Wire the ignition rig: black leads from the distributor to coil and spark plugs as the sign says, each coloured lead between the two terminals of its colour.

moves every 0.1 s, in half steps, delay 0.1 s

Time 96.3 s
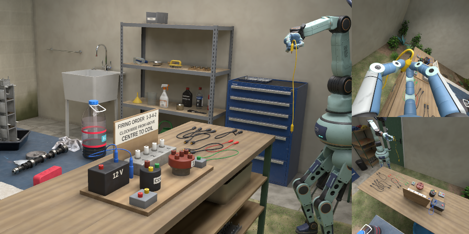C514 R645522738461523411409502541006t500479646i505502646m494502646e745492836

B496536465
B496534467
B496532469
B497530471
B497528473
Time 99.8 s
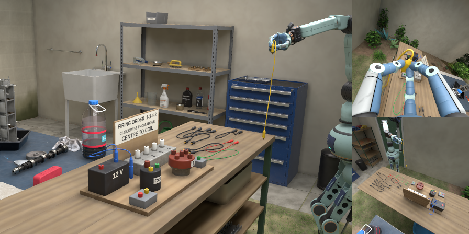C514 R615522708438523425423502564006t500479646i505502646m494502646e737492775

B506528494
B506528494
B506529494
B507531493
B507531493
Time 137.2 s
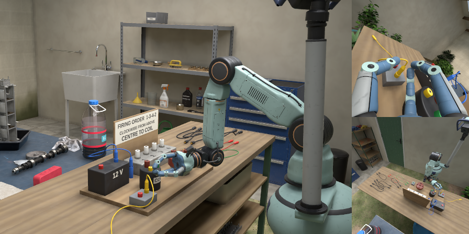C514 R487629576416506446445486582020t500466646i509505647m492505647e548541603

R484456470533466524500
R483464466533466524500
R484468463530464523500
R484476463530466523500
R484480463530466523500
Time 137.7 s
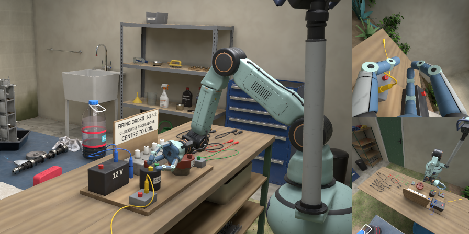C514 R483618566436510423430450551020t500466646i509505647m492505647e550532597

R484484463530466523500
R484486463531466524500
R484488463529466525500
R484490463529466525500
R482492464531466524500
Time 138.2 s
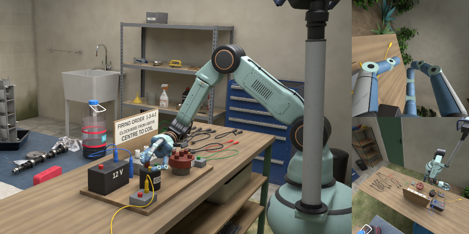C514 R480615556460523411435425510020t500466646i509505647m492505647e548529590

R484492463529466525500
R484494463529466525500
R486496463529466525500
R486496463527466526500
R484496463527466526500
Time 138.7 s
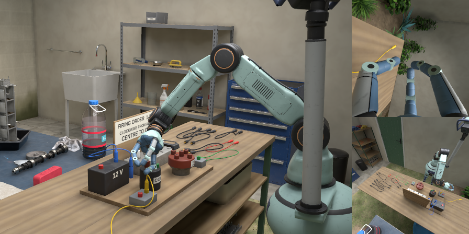C514 R476614546482541411458415469020t500466646i509505647m492505647e546528582

R484498463526466524500
R485498461527466526500
R486498463525466527500
R486498463525464527500
R485502461525464525500
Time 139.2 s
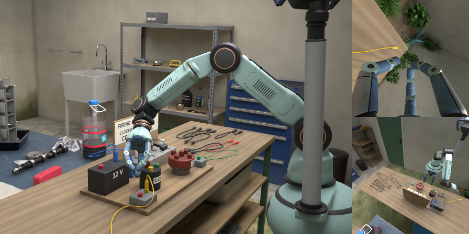C514 R472614536498561420494420440020t500466646i509505647m492505647e543527573

R486502458525464525500
R486502458525464525500
R487504460525464525500
R486508458523462525500
R486508458523460525500
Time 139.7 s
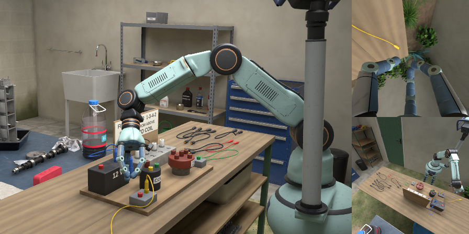C514 R468615525507578438535440428020t500466646i509505647m492505647e541527562

R486510458524460523500
R485514456524462523500
R485518456522460524500
R486522458521460522500
R487530460522460519500
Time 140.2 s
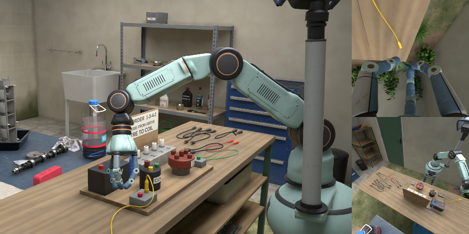C514 R464619514508591460572467439020t500466646i509505647m492505647e539530550

R487536460524458518500
R490542463524458517500
R491548467524458517500
R492556469523458515500
R493560471524458512500
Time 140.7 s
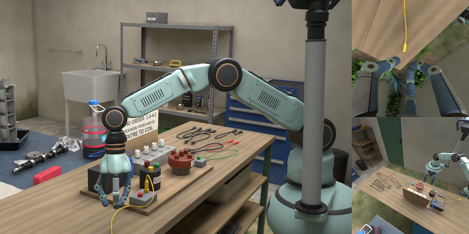C514 R461631505504599484595491469020t500466646i509505647m492505647e536537538

R492560475521462511500
R495560481518468508500
R498556490512480504500
R499546496504492500500
R500526500
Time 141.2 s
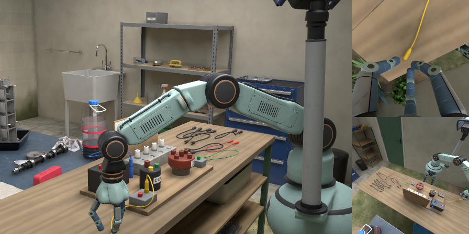C514 R459647500500600500600500496020t500466646i509505647m492505647e533548528

hold
R500500500
hold
hold
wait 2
R501512504
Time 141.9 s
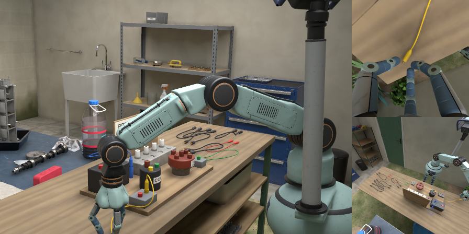C514 R459649500500600500600500496020t500466646i509505647m492505647e532550528

R500524506
R500534506
R500536506502498499500
R502532506
R501524502
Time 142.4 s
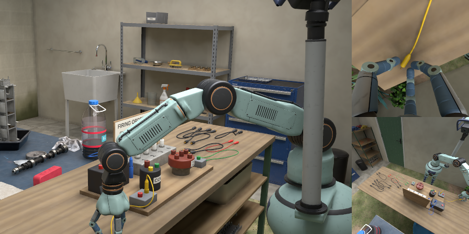C514 R459656502500600501600500497020t500466646i509505647m492505647e531553528

hold
R500504500
hold
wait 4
R500502500t500505500i495497500m504497500
R500504500
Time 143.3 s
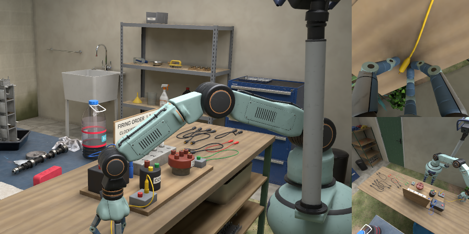C514 R459659502500600501600500497019t500467646i509505647m492505647e530555528

R500504500t500505500m504497500
Rt500505500
Rt500505500
Rt500505500
Rt500501500i496499498
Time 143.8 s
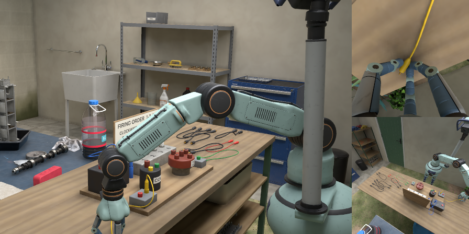C514 R459659502500600501600500497010t500475647i506503648m493503648e530555528

Rt500507497i487493492m513494492
Rt500515493i477488484m522488484
Rt500521489i471485476m528485476
Rt500520490m528486477
Rt500519491
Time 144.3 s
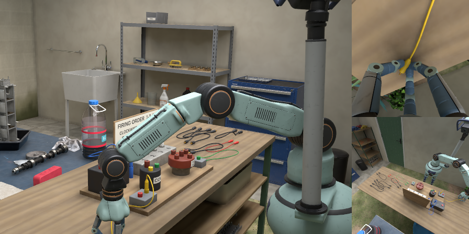C514 R459660502500600501600500497006t500478645i505501647m495501647e530555528

hold
hold
R499472503
R497440510502498499500
R496416527513494499500
R492406546522492500500
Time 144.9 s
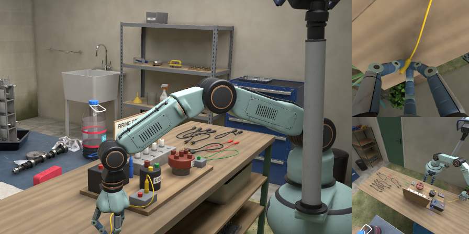C514 R459651504500600503600500498006t500478645i505501647m495501647e531552529

R490404557528490500500
R490408564530490501500
R488410569533488502500
R487412572537486503500
R489416571540486504500
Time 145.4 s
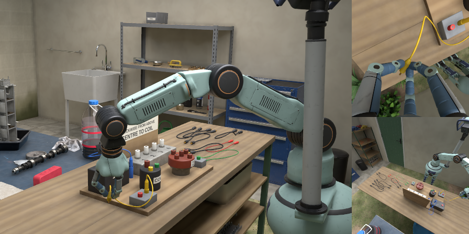C514 R456626521497596529600500508006t500478645i505501647m495501647e536541531

R489416571541486506500
R489418571541486506500
R488416573542486508500
R490418573542486509500
R493418576543484511500
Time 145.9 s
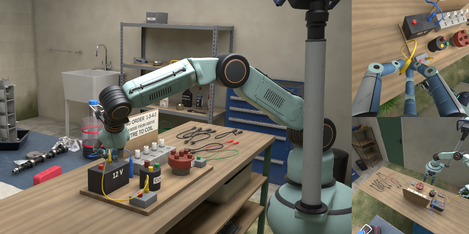C514 R453602542486578561598500521006t500478645i505501647m495501647e540533532

R499426580541484512500
R506436588541486512500
R522458595539486513500
R536486593537486513500
R551518583536488514500
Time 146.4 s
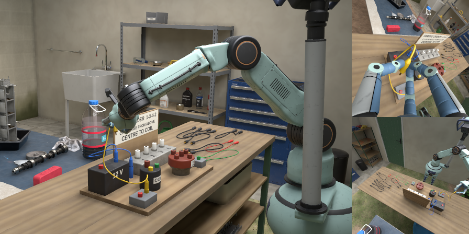C514 R456585567469548582594501535006t500478645i505501647m495501647e549520538

R561544573534488515500
R564564561531488514500
R569578557531490514500
R567584551529490514500
R561584547525492514500
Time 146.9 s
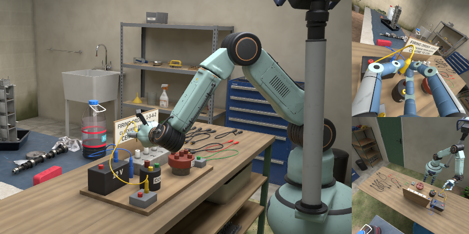C514 R472600585455517588589501546006t500478645i505501647m495501647e550518544

R551584538519494510500
R536574527513496506500
R521562515506498504500
R509550507
R500526500
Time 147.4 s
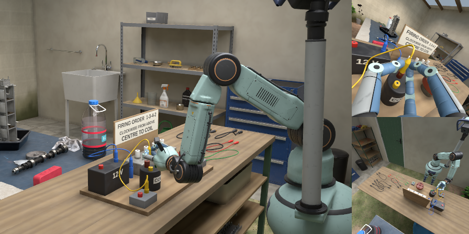C514 R482619593449502586586501551006t500478645i505501647m495501647e537534546

hold
R500500500
hold
hold
hold
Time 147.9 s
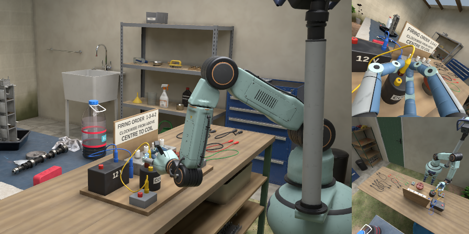C514 R482621593450502586586501550006t500478645i505501647m495501647e535537546

hold
R504510505503500501500
R509522507
R507524506503500501500
R503516503503500501500
hold
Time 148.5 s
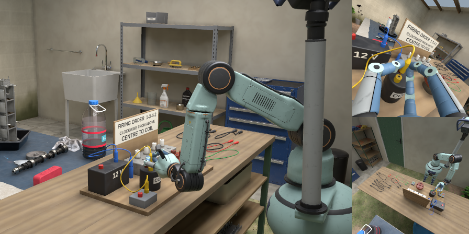C514 R484625594450500586586501550006t500478645i505501647m495501647e533540546

hold
hold
R501504502
R500508504
R500510504
R501510502
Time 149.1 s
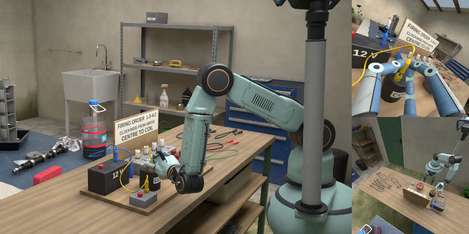C514 R484626594450500586586501550006t500478645i505501647m495501647e532542546

R500512500
R500512500
R500510500500500500500
R500500500
Ri472486477
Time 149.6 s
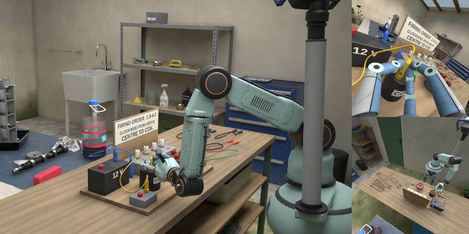C514 R484629594450499586586501550006t500478645i505501647m495501646e531544546

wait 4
Rt500520491i471485476m528485477
Rt500530482i462480459m538480460
R500502500t500533479i459478453m540479454
R500506500
R500510500m540479454
R503514501
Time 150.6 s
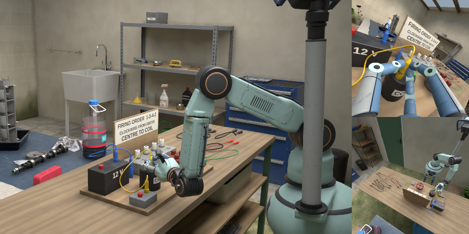C514 R484629594450499586586501550004t500479645i505501647m496501646e531544546

R501516502
R501518502
R501516502
R501516502
hold
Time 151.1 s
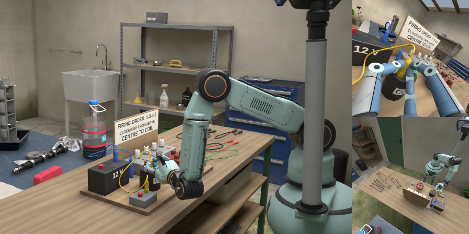C514 R484630594449498586586502551004t500479645i506500647m497501646e530546546

hold
R499508503
R499502503i458479452
R499502503
hold
hold
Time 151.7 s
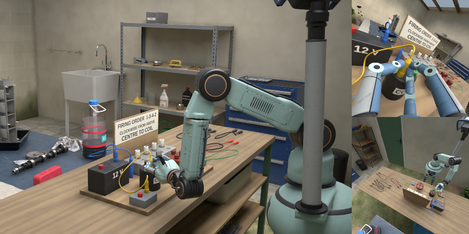C514 R484630594449499586586501551004t500479645i505501647m496501646e530546546

Rt500497498i486494489m512495491
Rt500480499i503504500m495504501
Rt500481499
Rt500481500
R500500500t500499502
Rt500506503
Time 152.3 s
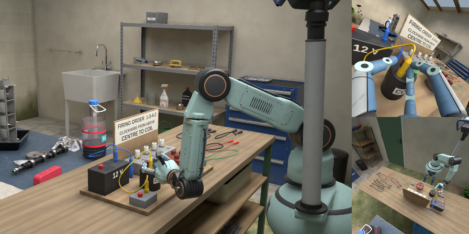C514 R484631594450500586586501550024t500459644i508504647m492504647e530546546

Rt500509502
hold
hold
hold
R519496478500494494500
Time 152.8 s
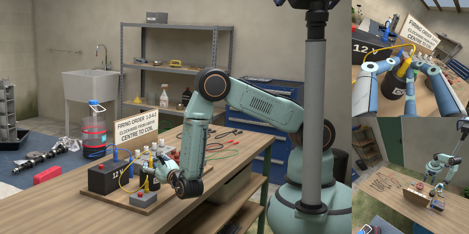C514 R484630594450500586586501550019t500466646i508504647m491504647e530546546

R538488460500490489500
R544470470495494498500
R540454493489504511500
R528452517482514526500
R517460534480520536500
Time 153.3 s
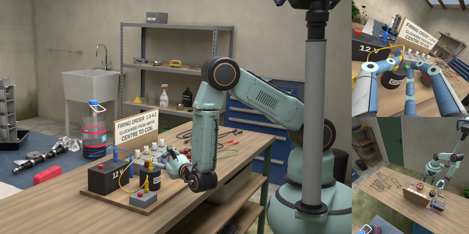C514 R493623589447503585585506552019t500466646i508504647m491504647e535537542

R512470542478524538500
R512476542478526538500
R512484542479526540500
R512486542482526541500
R511490541484526541500
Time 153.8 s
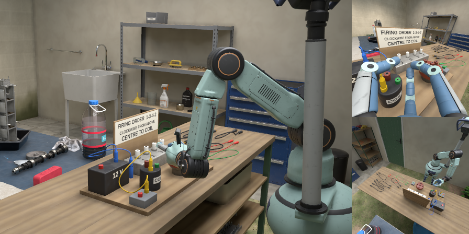C514 R497616601466505594584547527019t500466646i508504647m491504647e540529548

R510492541484526541500
R511494541484526541500
R511494539484526543500
R510494537486526542500
R509496535488528541500
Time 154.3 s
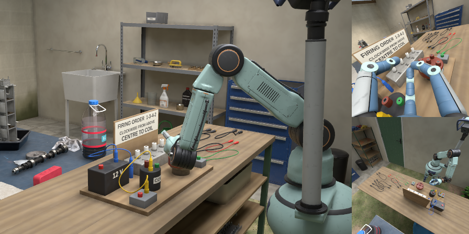C514 R501614612487511599562579499019t500466646i508504647m491504647e541527554

R509498535491528542500
R509498535491526542500
R509498535491526542500
R509498535493528543500
R509498533495528543500
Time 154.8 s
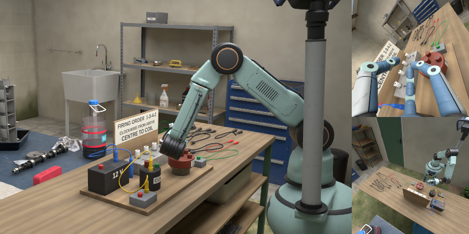C514 R504614622507519598523595480019t500466646i508504647m491504647e542526560

R509498533495526543500
R509498533495528543500
R510498532497528542500
R508498531499528541500
R508500531499530541500
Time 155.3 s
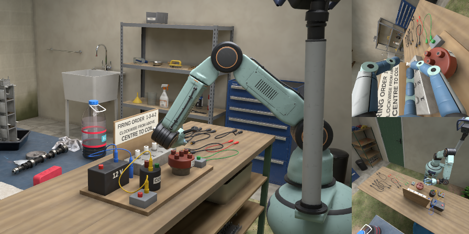C514 R508613631523528593477595477019t500466646i508504647m491504647e543526566

R508500531499530541500
R510498531501528540500
R510498531503530540500
R508500531503530540500
R508500531503532540500
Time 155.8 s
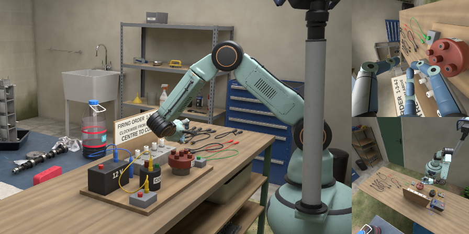C514 R510614639536539585438578491019t500466646i508504647m491504647e545525572

R510498531503532540500
R510498531504532539500
R510498531506532538500
R510500531506534538500
R508498531506534538500
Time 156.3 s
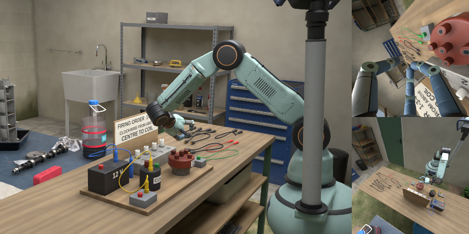C514 R513614647543550575414549517019t500466646i508504647m491504647e547525579

R508498531506534538500
R509498529507532536500
R510498531507534536500
R510500531507536536500
R510500531507536536500
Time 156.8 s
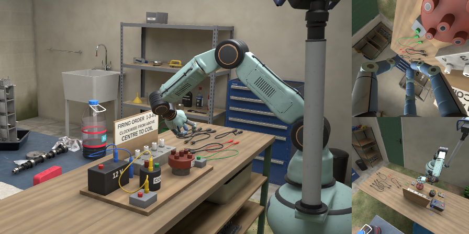C514 R516614655546562563414515549019t500466646i508504647m491504647e550525585

R510498531509536533500
R510498531509536533500
R510500531509536533500
R510500531508538531500
R510498531508540531500
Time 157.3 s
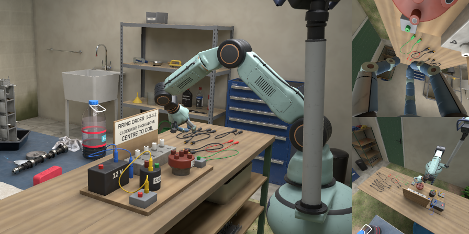C514 R519614663545572553436485576019t500466646i508504647m491504647e553524591

R510498531508538531500
R512498532510538531500
R512500532510540531500
R512500530510540531500
R510500531509540529500
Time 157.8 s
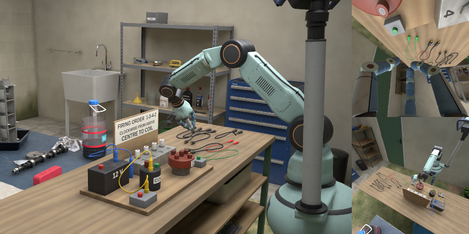C514 R522614672541581542477464590019t500466646i508504647m491504647e557525597

R510498532507542529500
R510500532507542529500
R513500534508542527500
R512502532508542527500
R510502532508542527500
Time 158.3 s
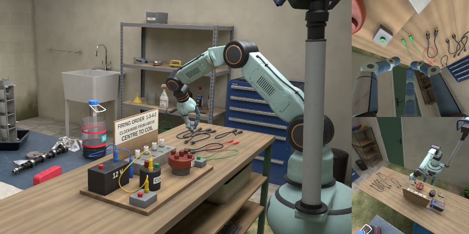C514 R525614680533588534524457587019t500466646i508504647m491504647e561526603

R511502534506542526500
R511504534506542526500
R513504534506544526500
R512504532506544526500
R513506534506544526500
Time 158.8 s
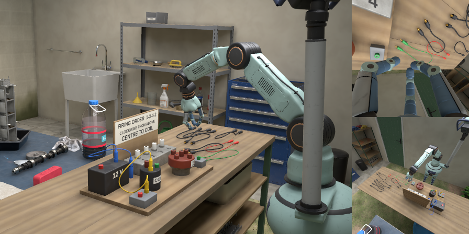C514 R528615689524593528567464565019t500466646i508504647m491504647e565527609

R511506534505544524500
R513508534505544524500
R514510535505546524500
R514510535502546523500
R512514536502544523500
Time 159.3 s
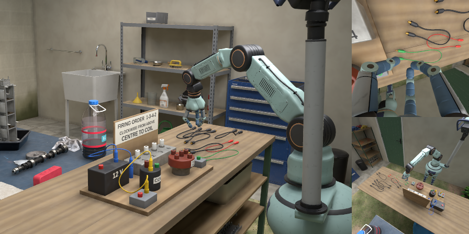C514 R531617698513596524594480528019t500466646i508504647m491504647e569530615

R511516534502544523500
R514518535500546523500
R513524534498546522500
R512528532497546520500
R511534528497546520500
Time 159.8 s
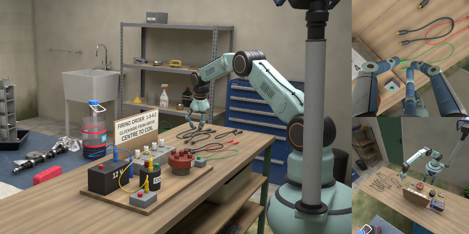C514 R534623708502598520599501485019t500466646i508504647m491504647e573535622

R510536526497546520500
R510542526495546521500
R508546525495546519500
R507548523493546520500
R507552523493546520500
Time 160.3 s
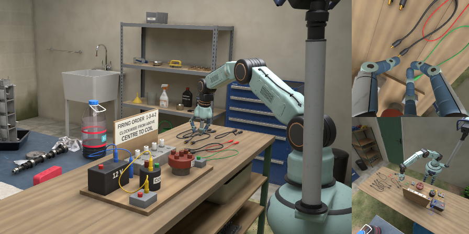C514 R536634715492598517580517443019t500466646i508504647m491504647e576544629

R505552519493540516500
R502550516492534514500
R497546510495520508500
R496542506497508503500
R497524503
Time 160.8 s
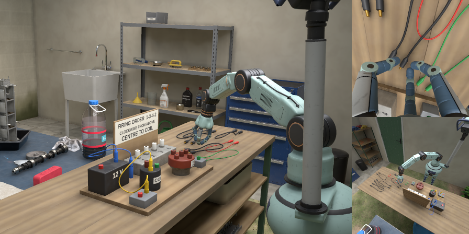C514 R536647719485598515558521421019t500466646i508504647m491504647e578555635

R500510500
hold
hold
R498498501
R497498503501498497500
hold
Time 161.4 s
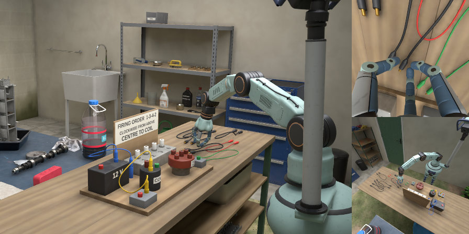C514 R536649720484598514557521421019t500466646i508504647m491504647e577558636

R498500501500500500500
R499500498
hold
hold
hold
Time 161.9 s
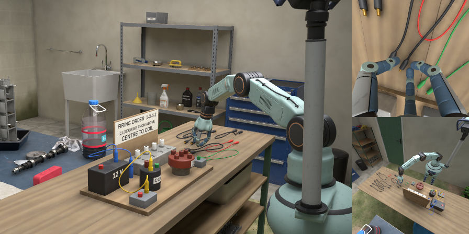C514 R536649720485598515558521421019t500466646i508504647m491505647e577558636

R503512501
R506524504499500503500
R505534507
R502536506499502503500
R501532504499502503500
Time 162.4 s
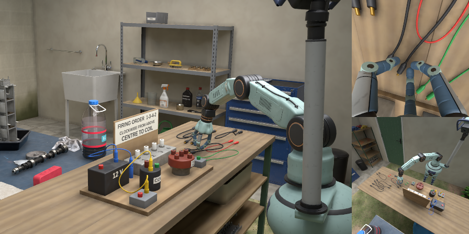C514 R537655721484598514558521421019t500466646i508504647m491504647e578561637

R500522504
R499512503
hold
hold
hold
